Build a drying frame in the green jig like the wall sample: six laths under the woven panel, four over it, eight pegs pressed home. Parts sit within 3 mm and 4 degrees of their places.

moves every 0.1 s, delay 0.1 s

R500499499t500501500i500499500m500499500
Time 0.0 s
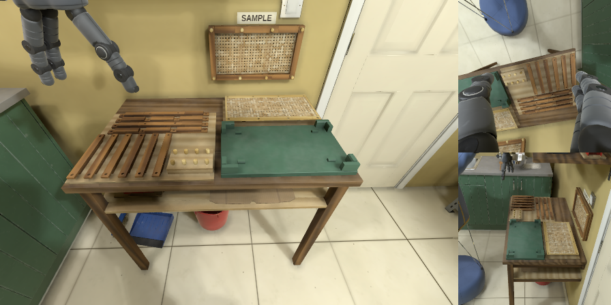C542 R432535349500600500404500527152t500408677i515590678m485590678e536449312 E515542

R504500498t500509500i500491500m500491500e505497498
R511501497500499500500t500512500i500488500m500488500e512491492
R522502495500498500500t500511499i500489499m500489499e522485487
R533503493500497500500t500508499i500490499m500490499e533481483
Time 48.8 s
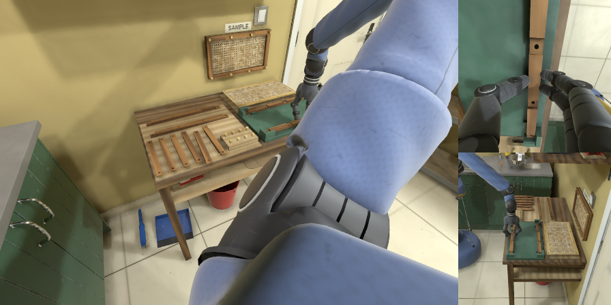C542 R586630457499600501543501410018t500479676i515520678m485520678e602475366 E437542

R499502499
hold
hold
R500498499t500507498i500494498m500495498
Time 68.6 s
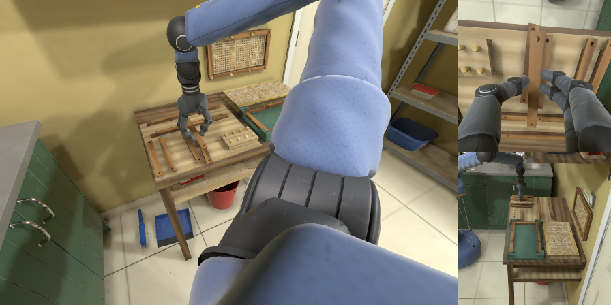C542 R470619416499600500410500456019t500479676i515520678m485520678e569493400 E437542

R546497524e528489481
R547499525e528494482
R547499525e524492482
R547498524
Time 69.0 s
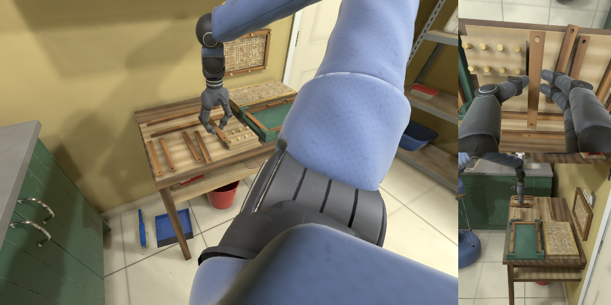C542 R492619428499600500410499457019t500479676i515520678m485520678e583484387 E437542

R546497524
R547498524
R547498525
R547498524
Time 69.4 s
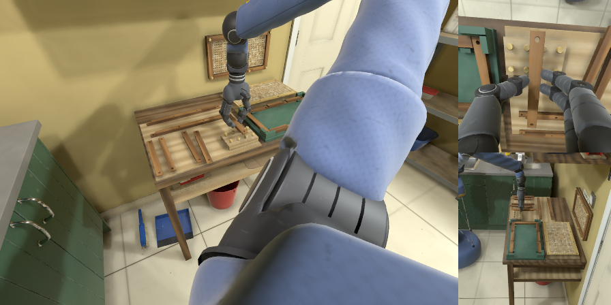C542 R511618438499600500410500457019t500479676i515520678m485520678e589480382 E437542

R547498524
R547498524
R546498525
R546498524
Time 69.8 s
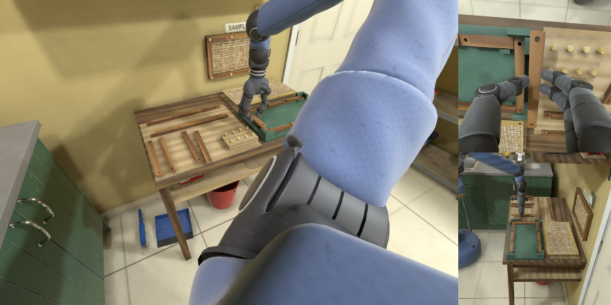C542 R534618451499600500410500457019t500479676i515520678m485520678e595477375 E437542

R546498524e501498498
R547498524
R544500523
R540503521
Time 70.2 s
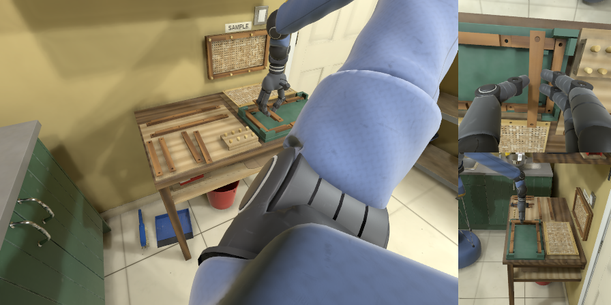C542 R551619460499600500410500457019t500479676i515520678m485520678e596476373 E437542

R531506516
R521508510
R512506505
R505503502
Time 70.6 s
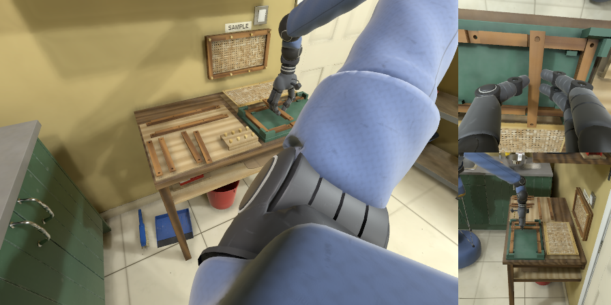C542 R564622467499600500410500457019t500479676i515520678m485520678e597479374 E437542

R501501499500500500500
R500499498
hold
hold
hold
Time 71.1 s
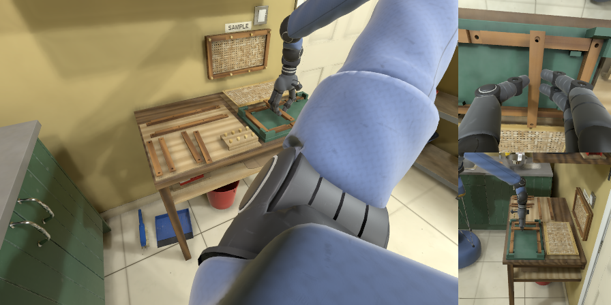C542 R564623467499600500410500457019t500479676i515520678m485520678e597479374 E437542

hold
hold
hold
R499498499
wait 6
R501503500500500501500
R501507500500500503500
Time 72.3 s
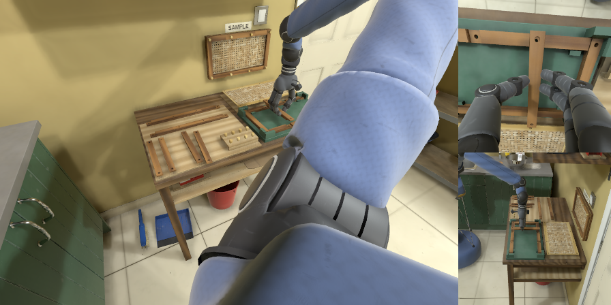C542 R564623467499600500410500457019t500479676i515520678m485520678e597480375 E437542

R501510499
R501511499
R500511499
R500509499
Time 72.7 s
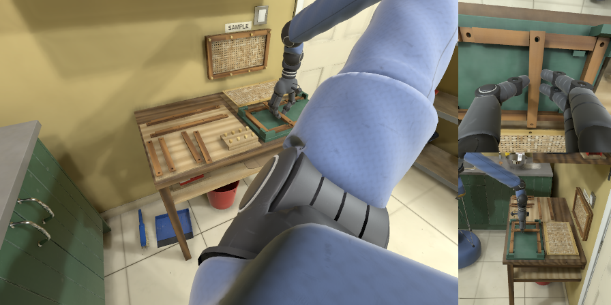C542 R564629467497600500410497457019t500479676i515520678m485520678e598483376 E437542

R500507499
R500504499
R500501499
R500500499
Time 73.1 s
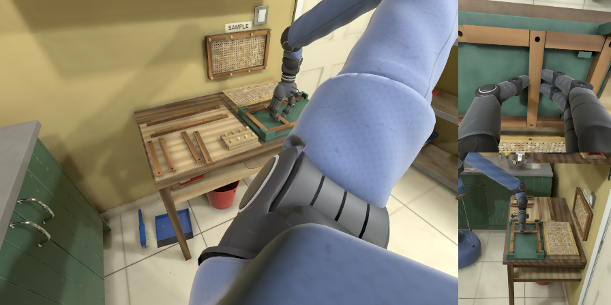C542 R564632467497600500410497457018t500479676i515520678m485520678e598484377 E437542

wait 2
R500499499t500507498i500494498m500494498
R500498499t500499500i500499500m500499500
Rt500498500i500501500m500501500
Rt500497500i500503500m500503500
Rt500497500i500503500m500503500
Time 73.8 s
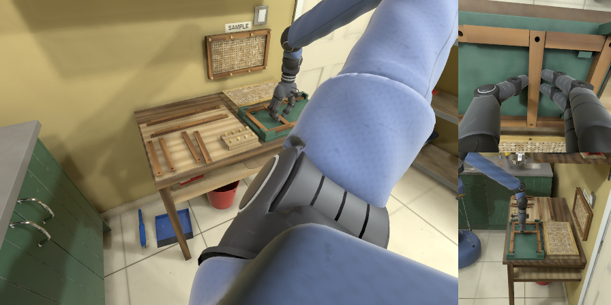C542 R564631467497600500410497457022t500477676i515522678m485522678e598484377 E437542

Rt500498500
R500497499
R500492498t500499500
R498486498i500501500
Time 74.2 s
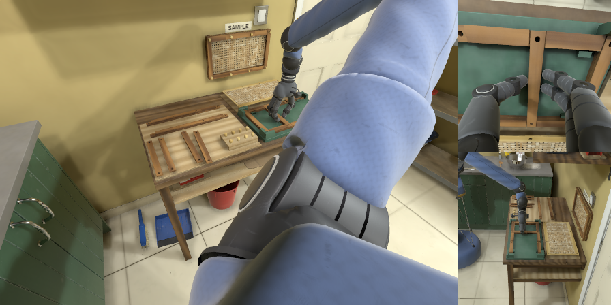C542 R564630467497600500410497457027t500475676i515524678m485524678e598484376 E437542

R493478495t500499500
R486473491m500501500
R476476484
R465484479
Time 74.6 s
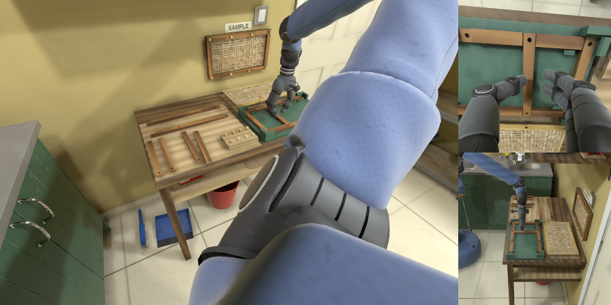C542 R558621464497600501410498457028t500474676i515525678m485525678e598478373 E437542

R458491476
R455496475
R453498473
R454498473
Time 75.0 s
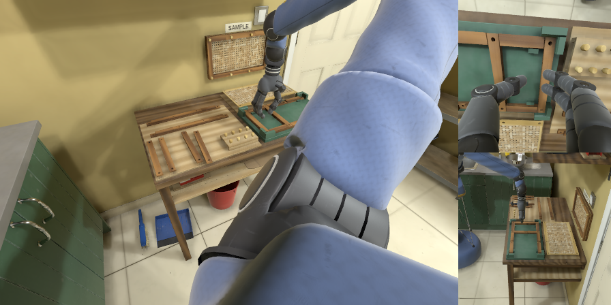C542 R541619455497600501410498457028t500474676i515525678m485525678e597477373 E437542

R453498473500501500500
R453499473
R452499473499500500500e486509517
R453499473e484509518
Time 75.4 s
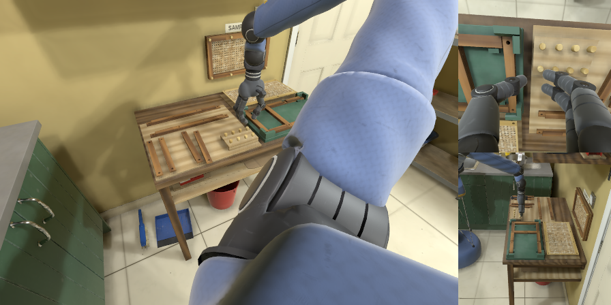C542 R520619444498600501409499458028t500474676i515525678m485525678e595479377 E437542

R453499473500500500500
R454499473500500500500
R454498473
R454499473500500500500
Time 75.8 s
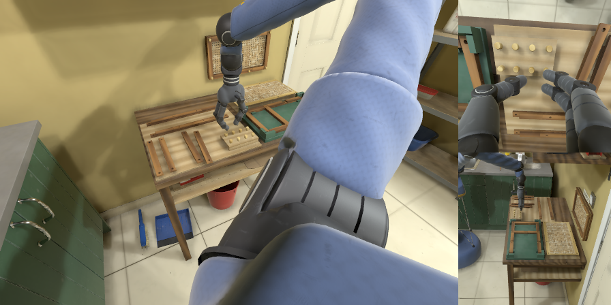C542 R497619431499600501410499457028t500474676i515525678m485525678e586484386 E437542

R454499473e476515522
R454499474e472512521
R457498475499500500500e476519522
R462498477e479521521
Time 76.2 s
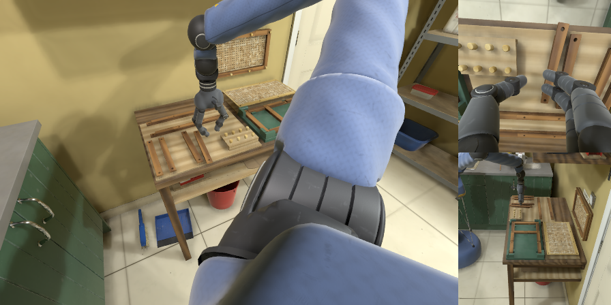C542 R480619422500600501410500457028t500474676i515525678m485525678e577488393 E437542

R465499480e476513517
R465498480
R464498479500500500500
R463498478
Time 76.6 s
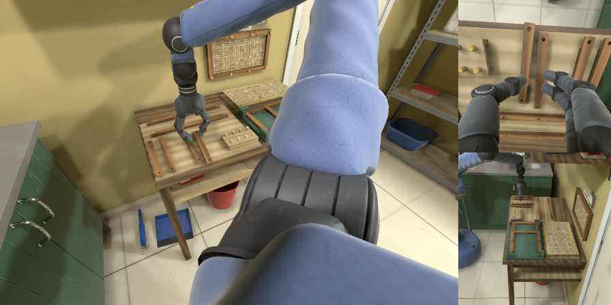C542 R464619413500600501409501458028t500474676i515525678m485525678e565492400 E437542

R463499478
R463501478
R464507479
R469513482
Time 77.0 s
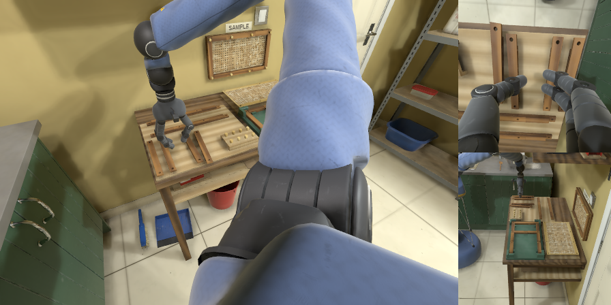C542 R447620404501600501410501457028t500474676i515525678m485525678e547486403 E437542

R479516488
R490514494
R497508497
R500503498
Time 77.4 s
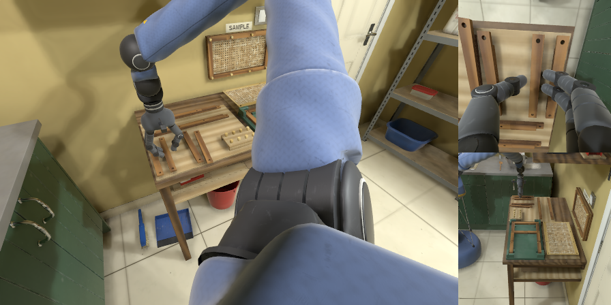C542 R439628400501600501410501457028t500474676i515525678m485525678e533486405 E437542

R500500499
hold
hold
hold
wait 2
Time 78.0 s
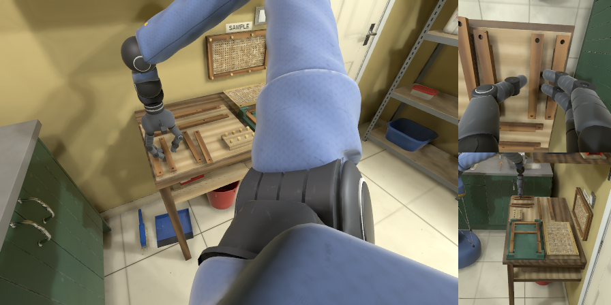C542 R439628400500600501410500457028t500474676i515525678m485525678e533486405 E437542

hold
R501498498
hold
hold
R501499499
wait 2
R500504499
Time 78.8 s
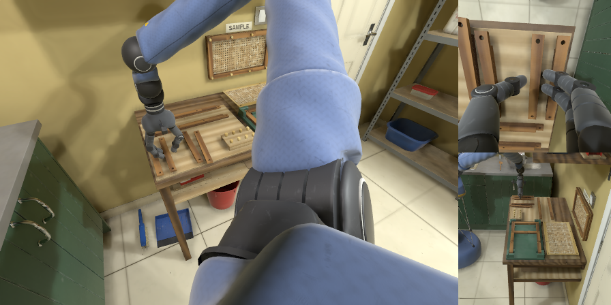C542 R439628400500600500410500457028t500474676i515525678m485525678e533486405 E437542

R501511499
R501514499
R501513499
R500506498
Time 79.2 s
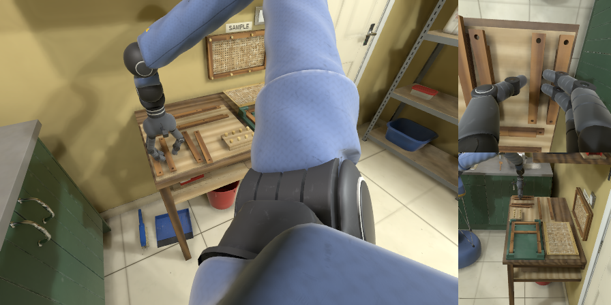C542 R439633400500600500410500457028t500474676i515525678m485525678e531489407 E437542

R500501498
hold
hold
R501500499
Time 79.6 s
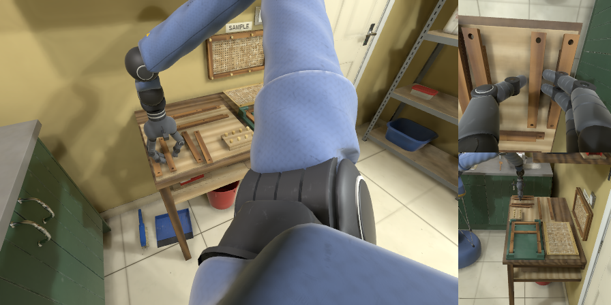C542 R439635400500600500410500457028t500474676i515525678m485525678e531489407 E437542

R501501499
R501501499501500500500i500501500
hold
hold
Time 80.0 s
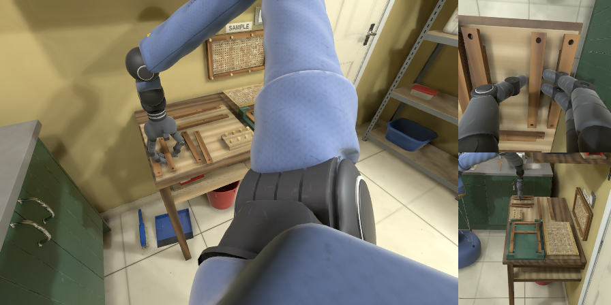C542 R439635400500600501410500457028t500474676i515525678m485525678e531489407 E437542

Rt500503500i500497500m500496500
Rt500504500i500496500
Rt500504500m500495500
Rt500504500i500496500m500495500
Rt500504500i500496500m500495500
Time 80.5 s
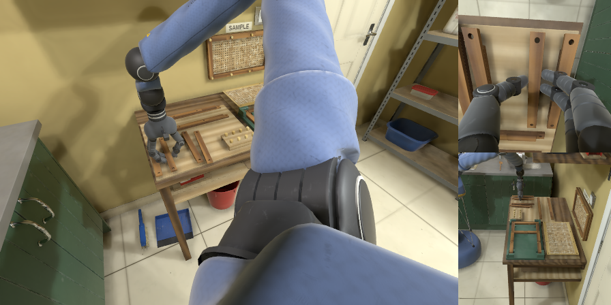C542 R439635400500600501410500457021t500477677i515521678m485521678e531489407 E437542

Rt500499500i500499500m500501500
Rt500505498i500497499m500496499
Rt500511496i500493497m500492497
Rt500515494i500490496m500489496
Rt500514495
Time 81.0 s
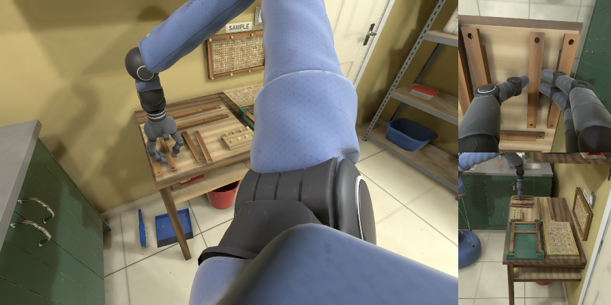C542 R439635400500600501410500457019t500478676i515520677m485520678e531489407 E437542

hold
hold
R500494499
R501487499
R503476500
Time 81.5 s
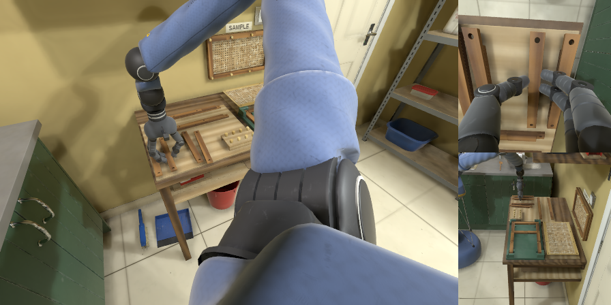C542 R439634400500600501410500457019t500479676i515520677m485520677e531489407 E437542

R508468502
R517469507
R526475513
R534484517
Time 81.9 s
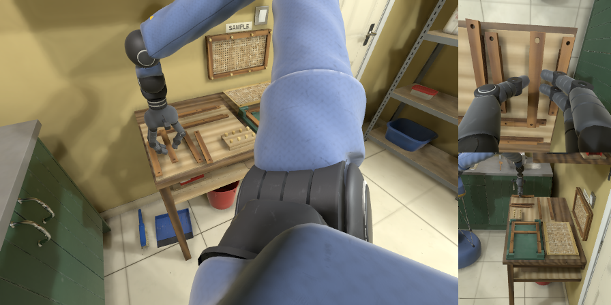C542 R445622403499600501410500457019t500479676i515520677m485520677e545486404 E437542

R538491519
R539496520
R538498520e534503491
R540499520e522477480
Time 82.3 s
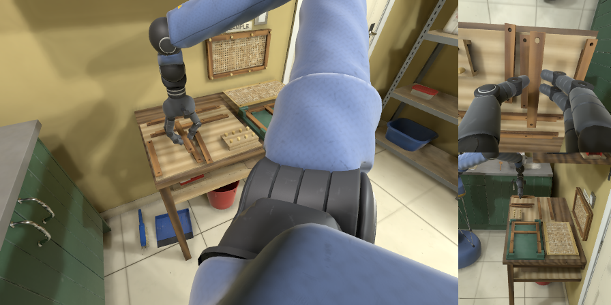C542 R461619411499600501410499457019t500479676i515520677m485520677e564491400 E437542

R544498522e518467475
R546497523e525480479
R547498524500499500500e530493483
R548499524e528496484
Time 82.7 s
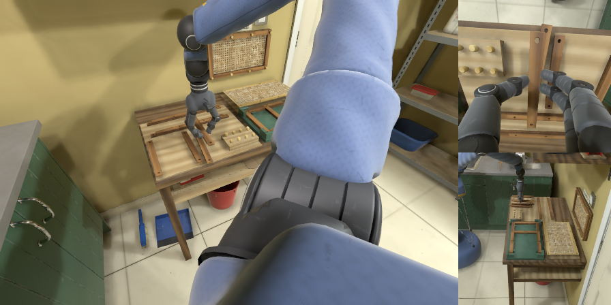C542 R480619421499600501410500457019t500479676i515520677m485520677e575481391 E437542

R547499524e523494484
R546498524
R546498523
R547498524
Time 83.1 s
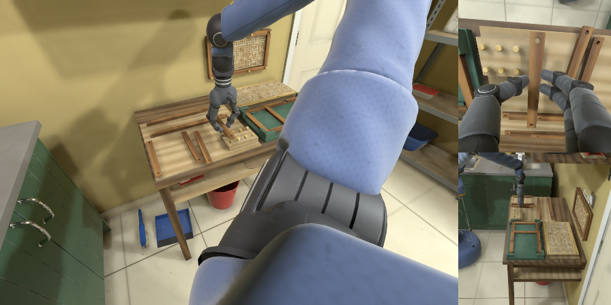C542 R497619431499600500410499457019t500479676i515520677m485520677e583479384 E437542

R546498523
R547498524
R547498524
R546498523
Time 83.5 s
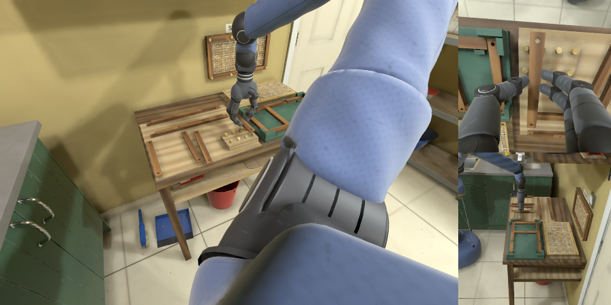C542 R520619443499600500410499457019t500479676i515520677m485520677e591475376 E437542

R547498524
R546498524e502498496
R546498524
R546498523
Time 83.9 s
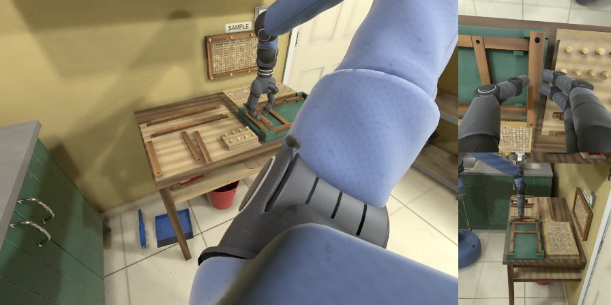C542 R541619454499600500410499457019t500479676i515520677m485520677e593473373 E437542

R547498523
R546498523
R546498524
R547498524
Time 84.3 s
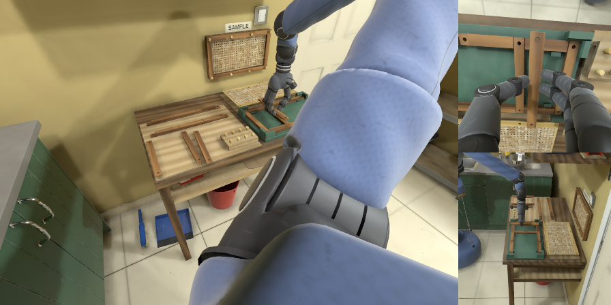C542 R561619464499600500410499457019t500479676i515520677m485520677e595474372 E437542

R546498524
R546499523
R543501521
R537504519
